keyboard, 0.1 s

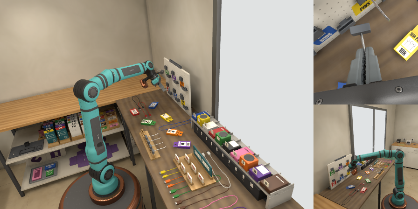R -26 769 1631, 50 86 -5, -8 -1 -100, 3. Camera 1759, -5 48 88, 99 11 0

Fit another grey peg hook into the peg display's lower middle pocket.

> d5 f1 w19 q5 x3
